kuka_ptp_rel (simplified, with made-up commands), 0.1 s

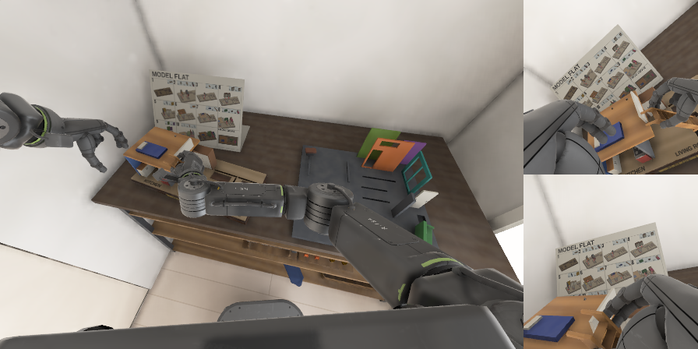R joints 54 -4 -84 86 -13 -69 141, 523 230 201, 42 75 -51, 90 -42 12, 27, tips 12 19 104, 20 59 105, 5 59 105, -9 36 47, -18 35 42. L joints 113 86 -99 129 79 -69 36, 441 312 328, 0 0 -100, -99 17 0, 60, tips 13 -3 105, 20 -75 105, 5 -75 105, -8 -33 56, -18 -33 50. Torso joints 757. Base. Camera 129 -1 640, 61 -4 -79, -6 -100 0

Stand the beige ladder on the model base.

R: PTP_REL {A1 -0.54, A2 -0.16, A3 -0.23, A4 -1.01, A5 -0.39, A6 0.46, A7 0.31}
R: GRIP(11.9)
L: GRIP(60.0)
